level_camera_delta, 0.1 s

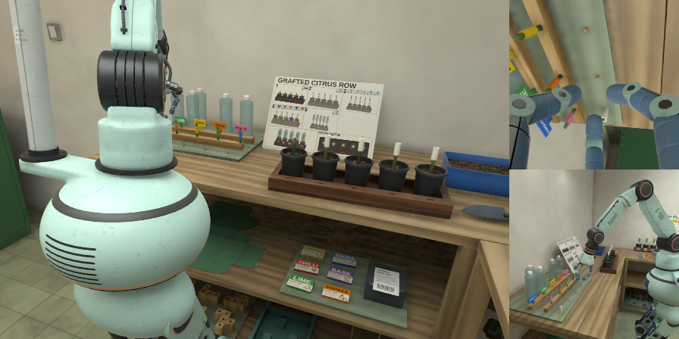R -323 320 1283, 1 95 31, -89 15 -43, 29, tips 0 -23 146, 20 11 147, -20 11 147. Base. Camera 474, 1 39 92, 100 -2 0

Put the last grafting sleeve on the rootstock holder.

R457516526502492501499t500500500i500500500m500500500 B500500500
